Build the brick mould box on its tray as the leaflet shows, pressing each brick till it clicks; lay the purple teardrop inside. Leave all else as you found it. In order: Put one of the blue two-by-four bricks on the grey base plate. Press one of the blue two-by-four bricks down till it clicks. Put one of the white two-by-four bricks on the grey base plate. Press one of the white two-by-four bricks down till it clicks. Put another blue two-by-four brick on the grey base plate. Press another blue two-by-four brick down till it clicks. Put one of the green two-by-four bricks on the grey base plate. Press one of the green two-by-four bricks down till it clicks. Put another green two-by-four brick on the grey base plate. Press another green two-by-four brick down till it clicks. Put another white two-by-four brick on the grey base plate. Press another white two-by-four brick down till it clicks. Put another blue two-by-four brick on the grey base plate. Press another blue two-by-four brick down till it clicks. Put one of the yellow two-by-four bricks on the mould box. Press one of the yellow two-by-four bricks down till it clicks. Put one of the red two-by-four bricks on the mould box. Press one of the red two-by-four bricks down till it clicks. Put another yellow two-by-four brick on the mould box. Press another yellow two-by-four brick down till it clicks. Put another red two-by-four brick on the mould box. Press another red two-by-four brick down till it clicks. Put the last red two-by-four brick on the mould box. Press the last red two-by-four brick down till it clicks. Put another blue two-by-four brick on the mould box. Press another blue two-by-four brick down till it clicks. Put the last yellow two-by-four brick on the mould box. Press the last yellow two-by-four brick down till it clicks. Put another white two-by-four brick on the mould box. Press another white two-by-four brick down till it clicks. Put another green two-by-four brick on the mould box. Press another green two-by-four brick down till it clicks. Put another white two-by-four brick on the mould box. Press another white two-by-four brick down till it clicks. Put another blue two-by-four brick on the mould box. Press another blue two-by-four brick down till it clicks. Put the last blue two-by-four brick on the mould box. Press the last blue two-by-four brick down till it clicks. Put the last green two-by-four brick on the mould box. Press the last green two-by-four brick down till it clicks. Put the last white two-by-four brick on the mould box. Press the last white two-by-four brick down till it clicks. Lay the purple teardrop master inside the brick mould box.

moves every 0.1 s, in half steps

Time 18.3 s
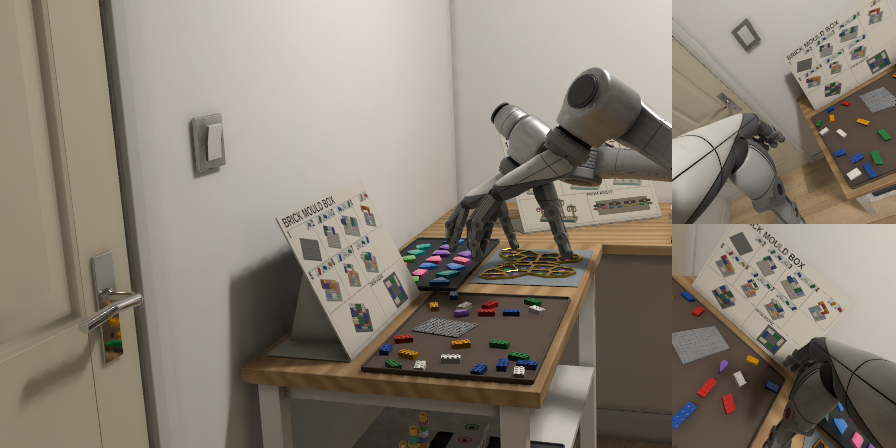C511 R569598688500600500403500522104t509490633i525612635m507613635r489613631e637568756 L564570560500600500597500478104t509510633i525388635m506387635r489387631e633557485

R501498501 L503498500
hold
R503494500
R503488500e500492500 Le497498500
R503482500e499486499
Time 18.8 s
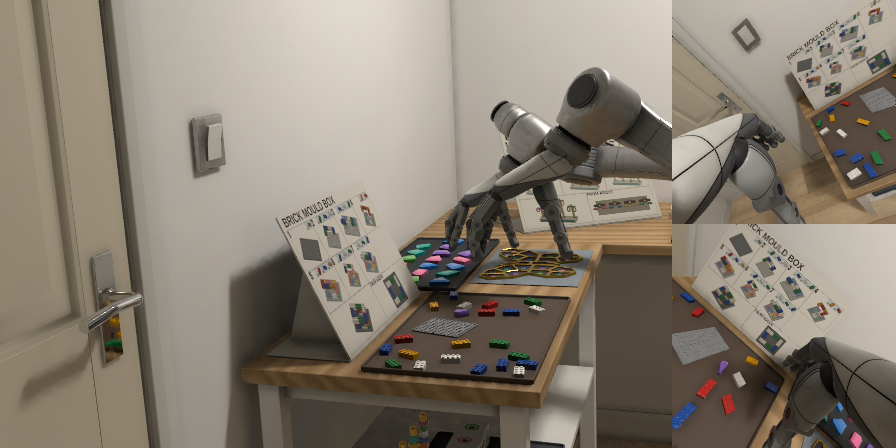C511 R569596688500600500403500522104t509490633i525612635m507613635r489613631e637568755 L564570560500600500597500478104t509510633i525388635m506387635r489387631e633556485

R503478503e500480500 L504500502e501488499
R503476503e500478500 Le503488497
R501468501e499474501 Le504484496
R503466500e499470499 Le503484497
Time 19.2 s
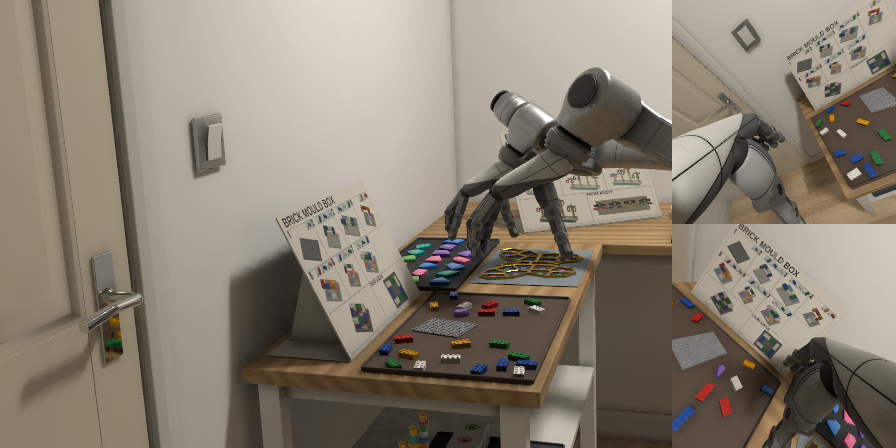C511 R569591688500600500403500522104t509490633i525612635m507613635r489613631e637562756 L564571560500600500597500478104t509510633i525388635m506387635r489387631e634553484

R503464500e499466499 Le503484497
R501460501e500462500 L501498501e503480497
R503458503e500460500 Le503480497
R503454503e500458500 Le503480497
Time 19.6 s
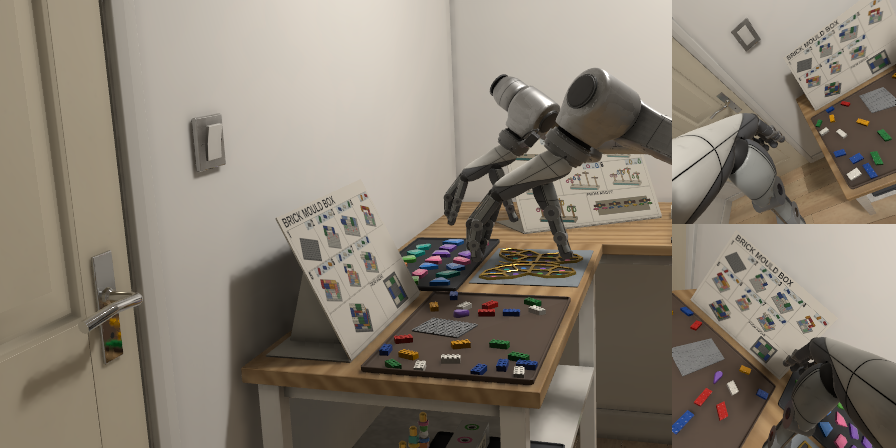C511 R569583689500600500403500522104t509490633i525612635m507613635r489613631e637554756 L564571560500600500597500478104t509510633i525388635m506387635r489387631e636548483

R503454500e499458499 Le503482497
R503452500e499456499 Le503482497
R503452500e499454499 Le503482497
R503452503e500456500 Le501484499
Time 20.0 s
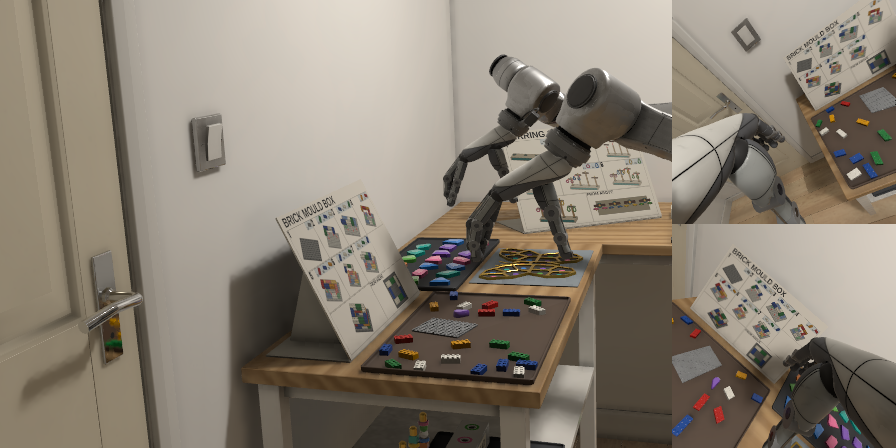C511 R569573688500600500403500522104t509490633i525612635m507613635r489613631e637545756 L564571560500600500597500478104t509510633i525388635m506387635r489387631e637544482

R501454501e499458499 Le501486499
R501454501e499460499 Le500486500
R503456500e499460499 Le501486501
R504458502e500460500 Le501486501
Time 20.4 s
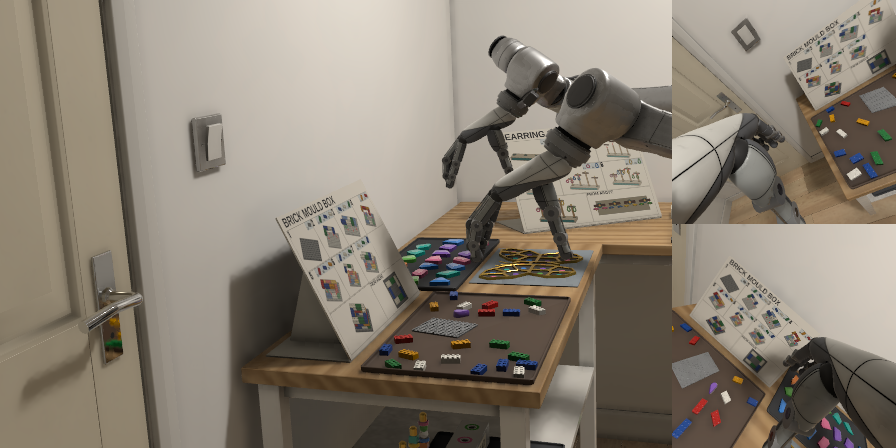C511 R569564688500600500403500522104t509490633i525612635m507613635r489613631e637536755 L564571560500600500597500478104t509510633i525388635m506387635r489387631e638540482

R504462502e500462500 Le501488501
R503466503e500468500 L504498502e500492503
R501470501e500474500 Le497494503
R501474501e499476499 L503496500e499494501
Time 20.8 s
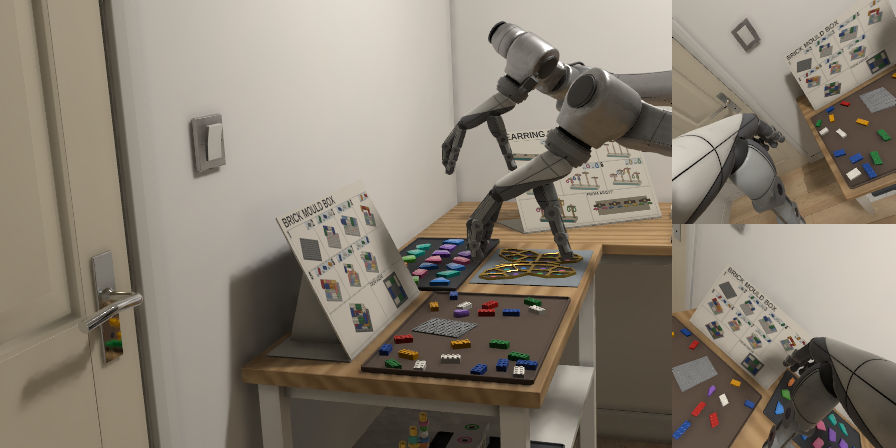C511 R569557688500600500403500522104t509490633i525612635m507613635r489613631e637528756 L564571560500600500597500478104t509510633i525388635m506387635r489387631e639537482

R503478500e499480499 Le499496501
R504480502e499482499 Le500498503
R504486502
hold
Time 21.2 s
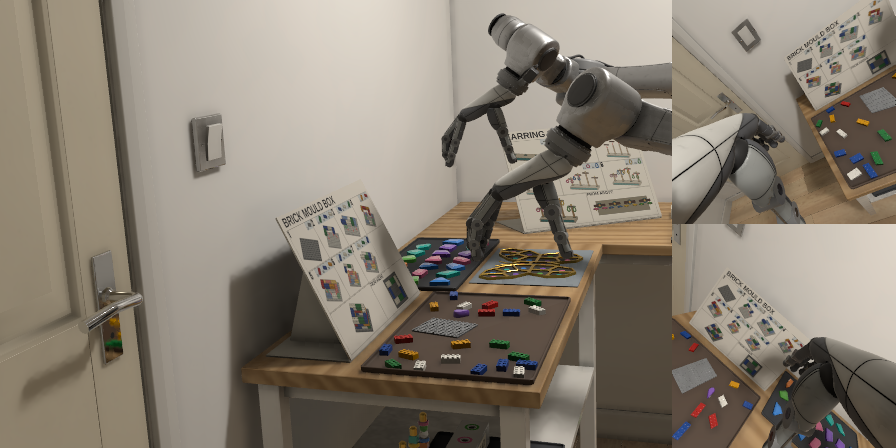C511 R569554688500600500403500522104t509490633i525612635m507613635r489613631e637524756 L564571560500600500597500478104t509510633i525388635m506387635r489387631e640536482

hold
hold
hold
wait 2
Li498500500m500509500r500503500
